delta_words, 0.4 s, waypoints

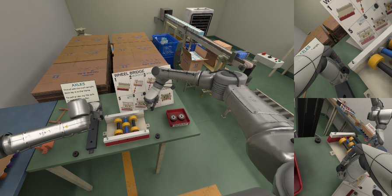R 32 593 527, 0 100 1, -74 0 -67, 10, tips 16 32 134, 19 68 135, 7 48 72, -10 44 64. L -287 590 448, 0 100 0, 5 0 -100, 10, tips 15 -31 134, 16 -68 135, 7 -47 73, -11 -44 64. Base. Camera 665, 0 69 72, 100 0 0

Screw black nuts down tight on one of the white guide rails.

R left 41 up 64 near 16 ccw 1 close 10t504527490i502473489m500500496r500501497 L right 34 up 58 away 6 ccw 4 close 10t502474490i504526490m500499495r500498496 B500500500
